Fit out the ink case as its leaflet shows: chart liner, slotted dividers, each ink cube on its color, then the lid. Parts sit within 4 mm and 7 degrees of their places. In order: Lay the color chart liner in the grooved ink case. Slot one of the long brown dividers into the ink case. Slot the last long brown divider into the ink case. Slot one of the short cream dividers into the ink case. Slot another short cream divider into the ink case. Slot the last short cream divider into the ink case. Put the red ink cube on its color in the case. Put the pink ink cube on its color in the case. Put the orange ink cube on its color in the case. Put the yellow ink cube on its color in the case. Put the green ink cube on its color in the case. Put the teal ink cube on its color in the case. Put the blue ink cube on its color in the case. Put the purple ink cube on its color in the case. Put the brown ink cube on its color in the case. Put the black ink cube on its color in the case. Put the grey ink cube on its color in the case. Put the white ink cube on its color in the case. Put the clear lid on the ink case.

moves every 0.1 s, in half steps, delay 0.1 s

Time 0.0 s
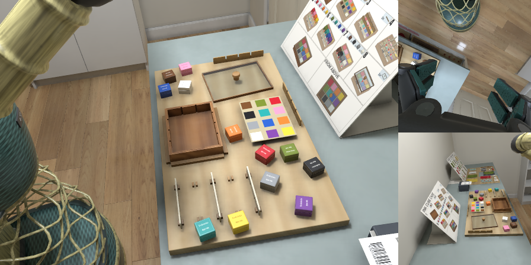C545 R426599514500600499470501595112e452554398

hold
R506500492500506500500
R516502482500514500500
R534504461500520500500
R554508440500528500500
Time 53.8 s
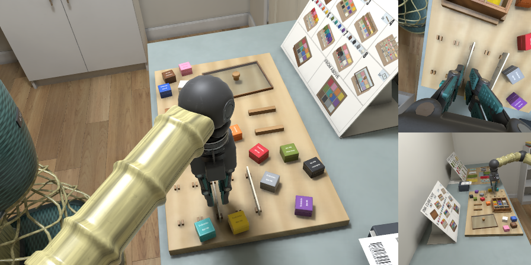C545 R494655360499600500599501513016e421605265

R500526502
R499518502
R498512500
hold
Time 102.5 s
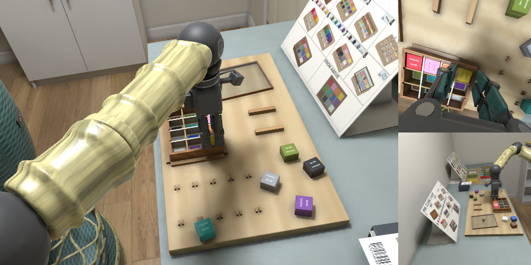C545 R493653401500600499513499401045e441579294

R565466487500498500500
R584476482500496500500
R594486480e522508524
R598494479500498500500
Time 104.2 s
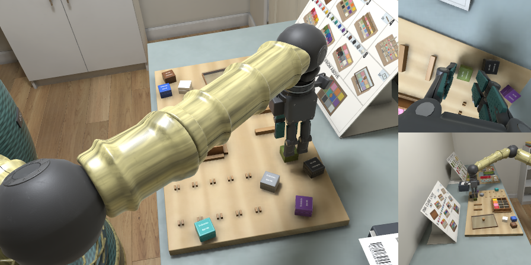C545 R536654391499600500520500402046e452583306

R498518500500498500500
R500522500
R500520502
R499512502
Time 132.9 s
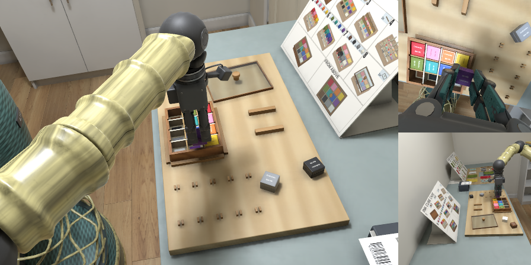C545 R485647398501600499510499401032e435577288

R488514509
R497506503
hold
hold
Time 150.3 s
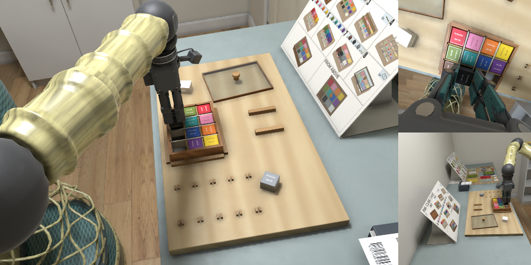C545 R471649417500600499514499401032e442569303

R500502502
R500506502
R500508500502502500500
R498508500
R498508500500500500500
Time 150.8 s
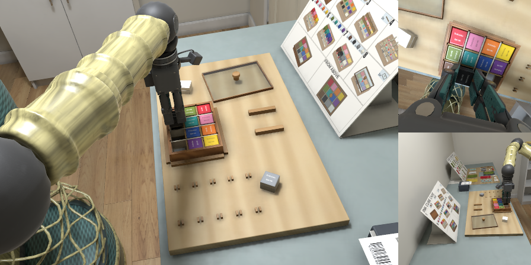C545 R471650417500600500513500401032e442570303

R500510502
R500510502
R500508500
R500508500
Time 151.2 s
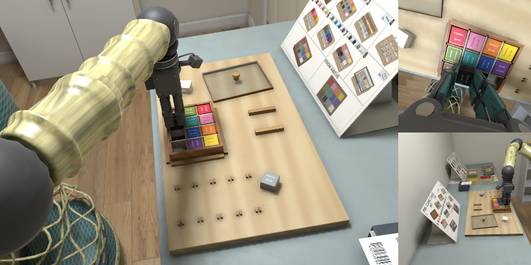C545 R471653417500600500513500401032e443570303

R500510500
R500510500
R498508500
R499506502500500500510
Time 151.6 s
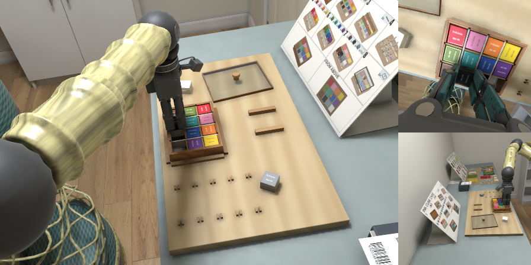C545 R471655417500600500513500401032e443571303

hold
hold
hold
hold
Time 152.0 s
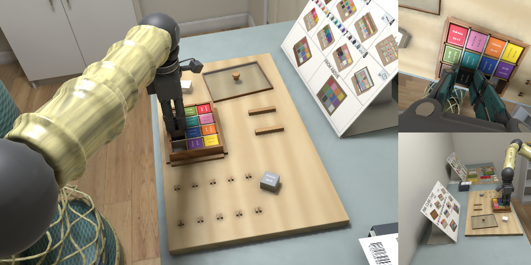C545 R471656417500600500513500401033e444571303

hold
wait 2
R500492500
R501482498500500500503
R517472486500506500500e492504483
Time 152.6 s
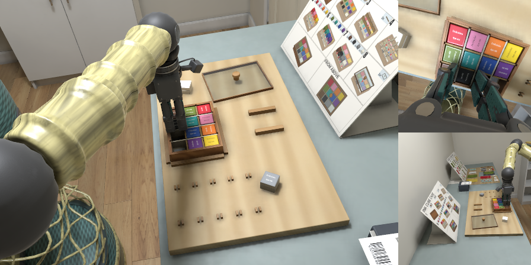C545 R471655417500600500513500401043e443571303

R534466469500512500500
R555470452500516500500
R566476441500520500500
R573484436500522500500
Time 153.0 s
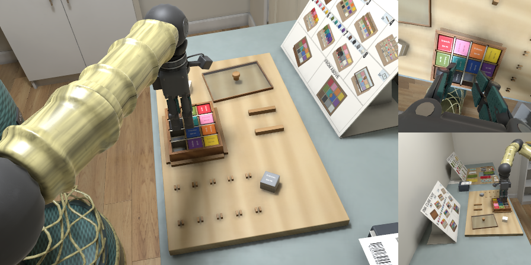C545 R478649411500600500506500400046e440572298

R577490435498522500500
R577494435498522499500
R576498437498522499500
R573502436498522499500e495522481
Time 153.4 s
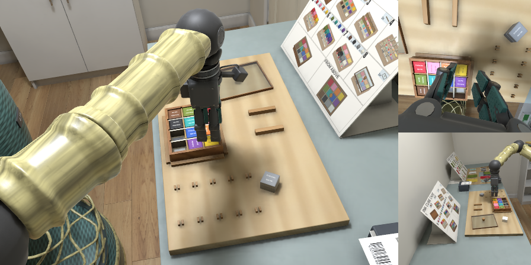C545 R494646396499600500489500401046e437576292

R575506435500522498500
R575512435500524498500
R572514438498524499500
R563518446498522499500
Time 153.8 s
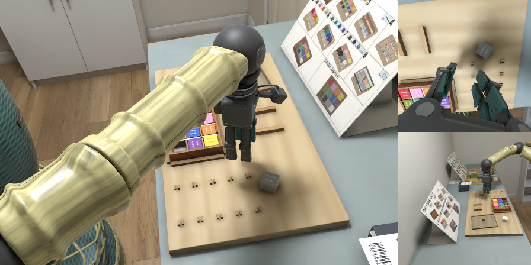C545 R510647382499600500472500404046e436580288

R550524458500520498500
R532524472500518498500
R517518486500514498500
R507510496498508500500
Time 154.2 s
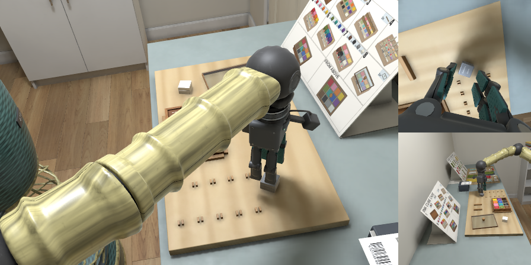C545 R521652372499600500457500410046e437583287

hold
hold
hold
hold
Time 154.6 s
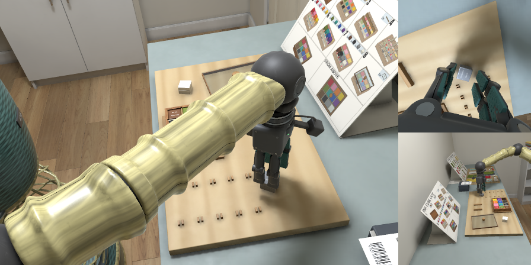C545 R522654371499600499454499411046e438583288

R499510502500500498500
R499520502
R498522500
R498518500
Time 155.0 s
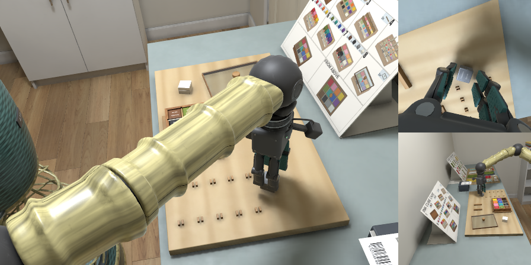C545 R522657371500600499454499411046e438584288

R498512500
R500506502
R500502502
hold
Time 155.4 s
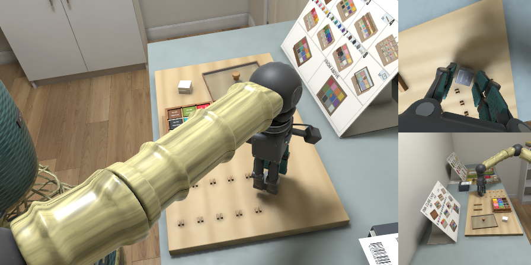C545 R522659371500600499454499411046e438585287

R498498500500498500460
R498498500500498500460
R500498500500500500460
R500498500500500500468
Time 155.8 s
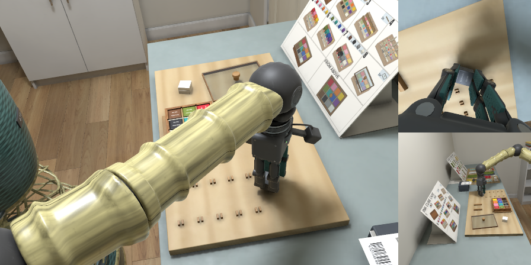C545 R522659371500600499455499411032e438585287

hold
R499500502
hold
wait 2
R500488500
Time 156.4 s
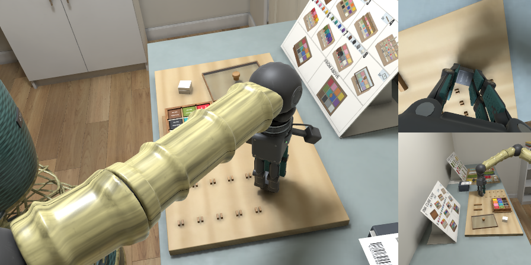C545 R522659371500600499455499411032e438585287

R498474500
R499460502
R495450505
R472446521500494500500
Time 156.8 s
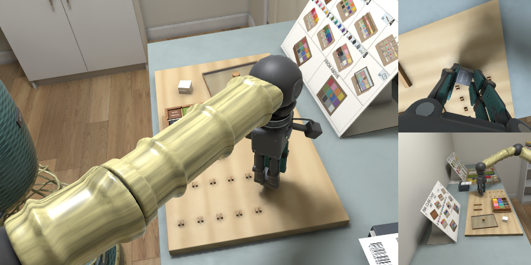C545 R522654371500600499455499411032e437583287

R444450540500488500500e488486495
R426462552500480500500
R421476558500476500500
R418488560500474502500
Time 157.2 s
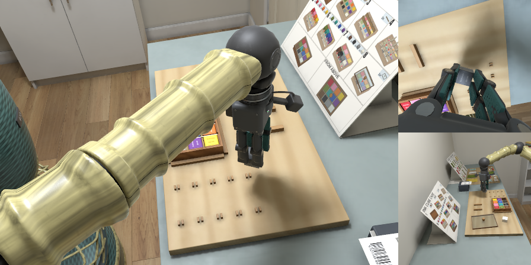C545 R512644379501600499463500407032e435580287

R416492561500474502500
R416498561500474502500
R416502561500474502500
R417508559500476502500
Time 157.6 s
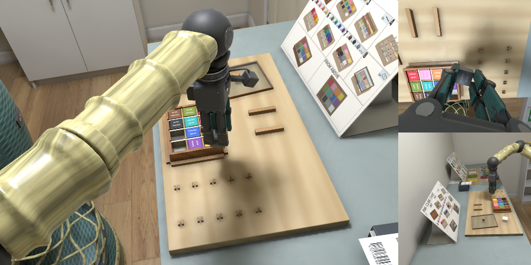C545 R494642392501600499482499402032e434576288

R419514556500476502500e510494516
R428520552500474502500
R442524542502474501500
R463524527502478501500
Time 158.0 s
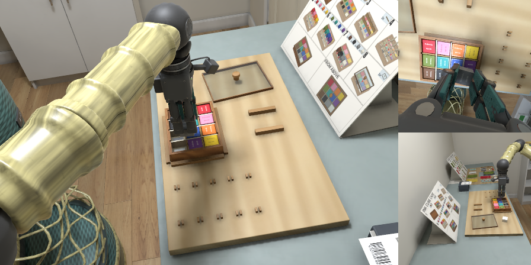C545 R477645404501600499501499400032e436574292

R479520515500484502500
R492512508500492500500
R499506502500496500500
hold
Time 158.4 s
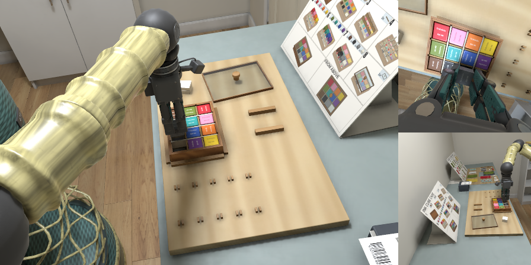C545 R472649408500600499513499401032e438574294

R500500500
hold
hold
R499502502
R499506502
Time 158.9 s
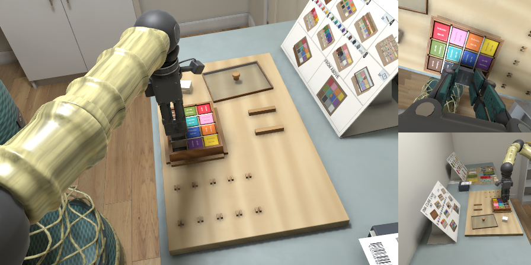C545 R472649407500600499513499401032e438574294

R499508502
R498508500
R498508500
R500508500
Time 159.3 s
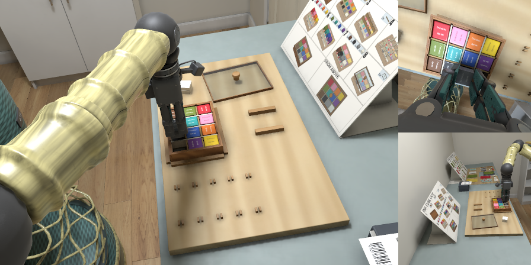C545 R472651408500600499513499401032e438574294

R500510500
R500510500
R500508500
R500508500
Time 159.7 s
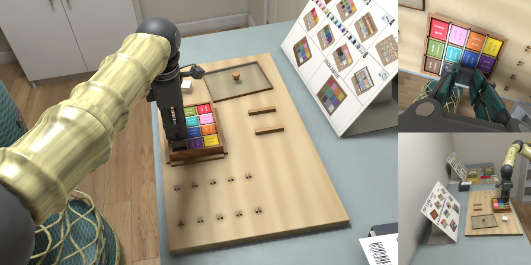C545 R472653408500600500513500401032e439575294

R499510502
R499510502
R500506500500500500510
R500502500
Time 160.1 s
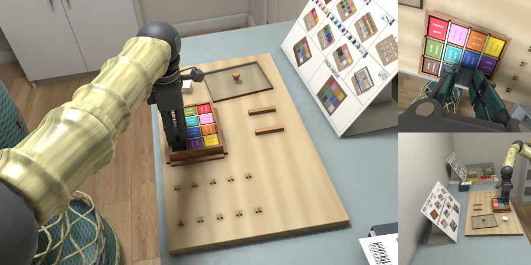C545 R472655408500600499513499401032e439575294

hold
hold
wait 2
R500492500
R499482504500502500504
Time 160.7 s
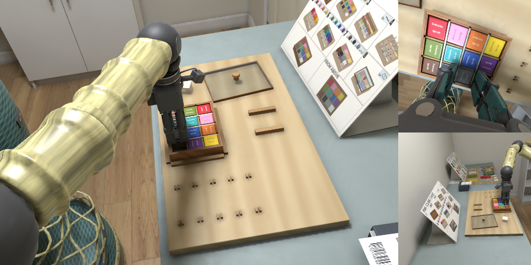C545 R472656408500600500513500401043e439576294

R500468525500504500500
R502460551500508500500
R504466579500512500500e529460569
R506474597500516500500e538458590
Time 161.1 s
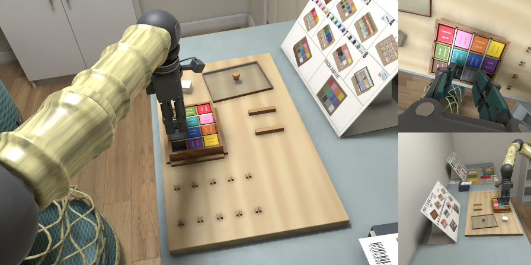C545 R472650413500600500510500401047e440571299

R506488605500516500500e538460600
R505496610500516500500
R505504608502516500500
R504512604502516500500
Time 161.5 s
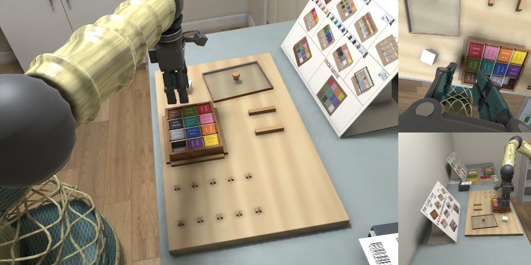C545 R474646435500600499498499400047e449562321

R505520591502516500500
R505526575502516500500
R501528549502514500500
R502524524502510500500
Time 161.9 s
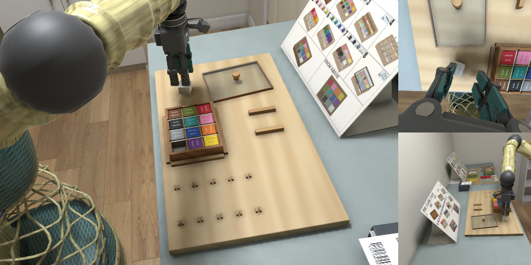C545 R475650455500600499486499401047e454559342

R500514510
R500506502
hold
hold
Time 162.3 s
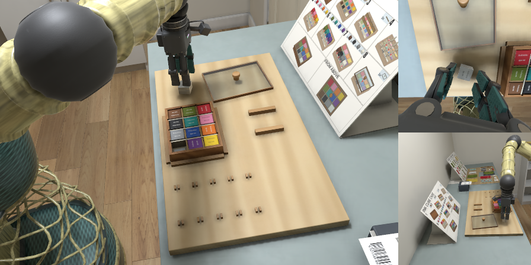C545 R475654458500600500482500402047e456559346

hold
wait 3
R500500498
hold
R500500500
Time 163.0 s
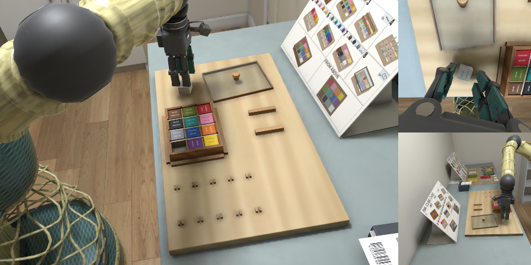C545 R475654458500600500482500402047e456559345

hold
hold
R500510500498502499500
R500520500e508510506
R499522502
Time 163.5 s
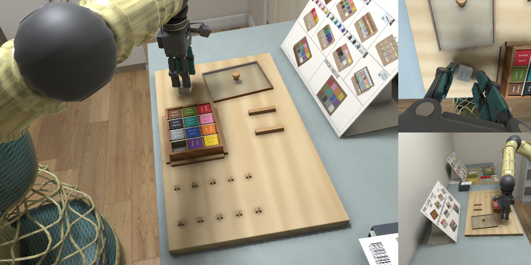C545 R475655458500600499481499402047e456559346

R498518500
R498512500
R500508502
hold
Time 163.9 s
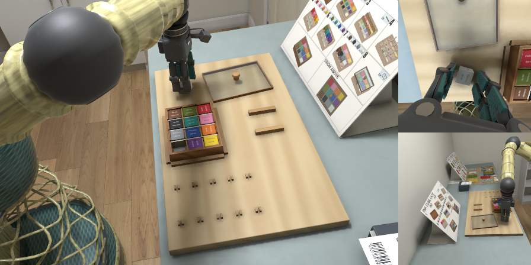C545 R475659458500600499481499402047e457561346

R500500500
R498498500500500500460
R498500500500500500460
R500500500500500500460
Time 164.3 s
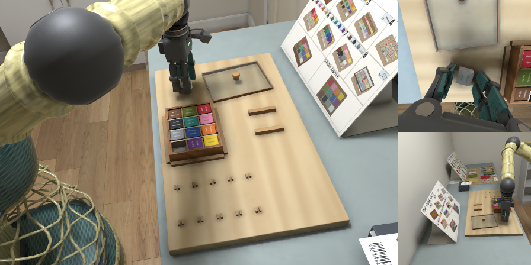C545 R475659458500600499481499402043e457561347

R500500500500500500465
hold
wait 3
R500488500
R500476500
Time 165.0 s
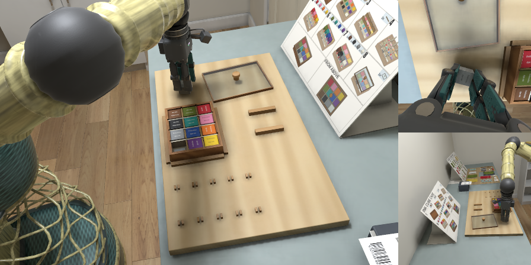C545 R475659458500600499481499402032e457561347

R498460500
R499450494
R499446467500496500500
R497450437500492500500
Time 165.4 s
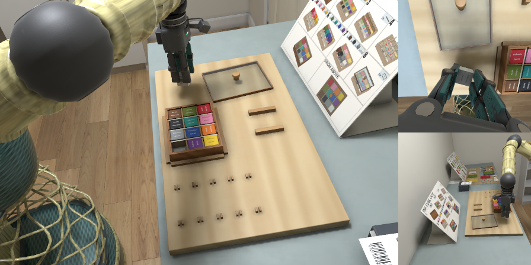C545 R475650457501600499481499402032e455558345

R496464415500490502500
R498478406499488502500
R497488402498486500500
R497492400498486500500e470530400
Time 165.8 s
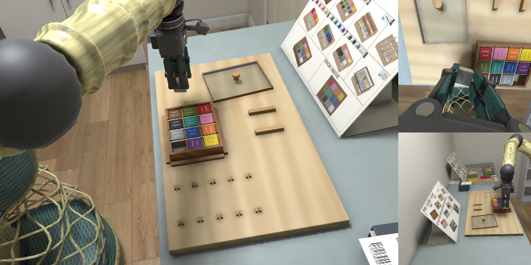C545 R475643438500600500490500401032e449559327

R497498398498486500500
R499504400498486500500
R497510402498486500500
R496514406498486500500
